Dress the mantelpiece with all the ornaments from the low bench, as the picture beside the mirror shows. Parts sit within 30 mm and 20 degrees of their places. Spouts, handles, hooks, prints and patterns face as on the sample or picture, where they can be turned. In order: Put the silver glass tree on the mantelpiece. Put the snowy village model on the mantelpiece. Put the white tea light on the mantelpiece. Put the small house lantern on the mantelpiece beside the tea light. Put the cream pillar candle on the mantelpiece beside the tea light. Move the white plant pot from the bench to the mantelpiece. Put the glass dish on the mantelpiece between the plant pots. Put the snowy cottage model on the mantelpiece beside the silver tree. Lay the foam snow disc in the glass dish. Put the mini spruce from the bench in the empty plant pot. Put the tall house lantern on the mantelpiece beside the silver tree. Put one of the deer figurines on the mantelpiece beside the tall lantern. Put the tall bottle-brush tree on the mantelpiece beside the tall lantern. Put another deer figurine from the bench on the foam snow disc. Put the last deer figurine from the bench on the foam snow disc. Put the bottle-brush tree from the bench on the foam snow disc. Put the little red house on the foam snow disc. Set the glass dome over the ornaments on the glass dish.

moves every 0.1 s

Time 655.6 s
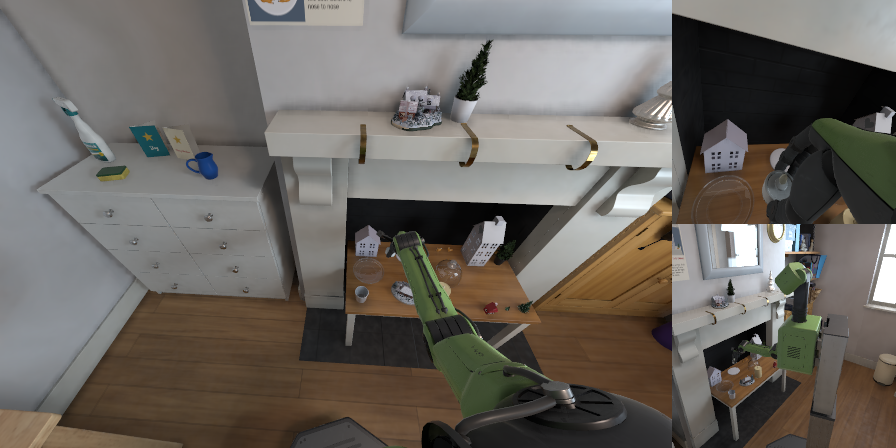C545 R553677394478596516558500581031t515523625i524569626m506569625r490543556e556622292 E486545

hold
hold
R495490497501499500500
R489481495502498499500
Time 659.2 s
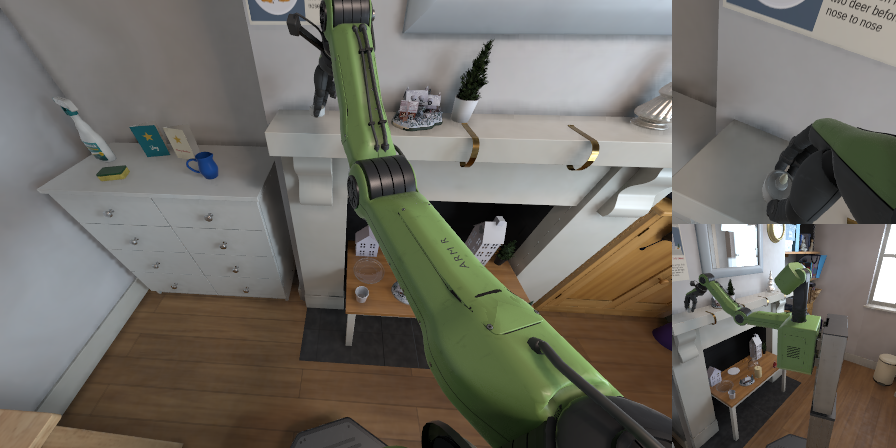C545 R489552408472596505508497600030t515524624i524569626m506569625r490543556e518555328 E486545

R500511515497501500500
R501516509
R501516504
R501513501
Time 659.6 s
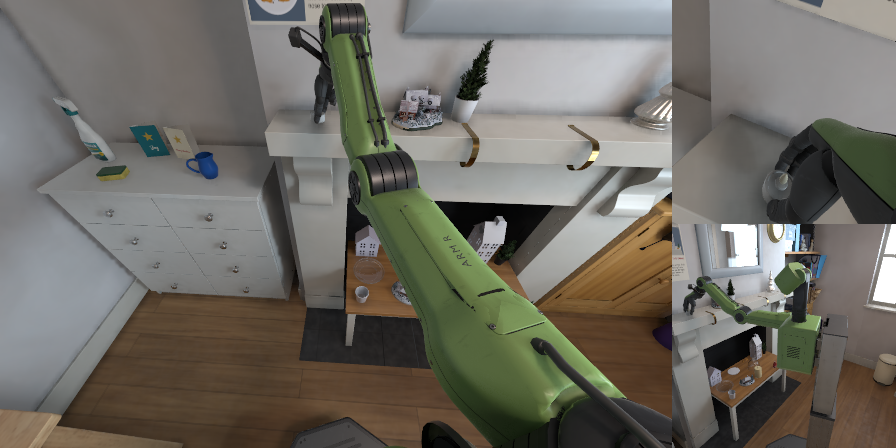C545 R489558411473596503509499600030t515524624i524569626m506569625r490543556e518554328 E486545

R500510500500500500500
R500508500
R500505500t501514497
R500502500
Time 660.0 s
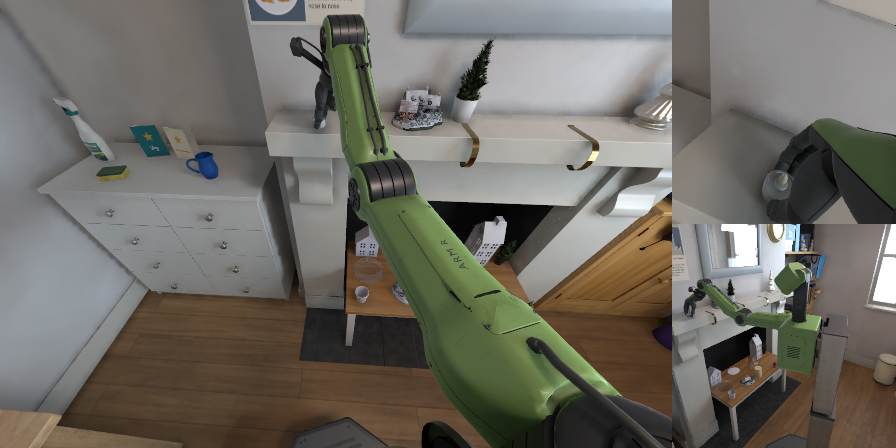C545 R489561412473596503509499600030t515524624i524569626m506569625r490543556e518557328 E486545

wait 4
R500501500
hold
hold
Rt500507499i499495499m500497499
Rt499500500i500499500m500499500
Rt500499500i500502500m500502500
Rt500498500i500503500m500503500
R500501500t500497500i500504500m500505500
Rt500493500i500508500m500509501r500499502
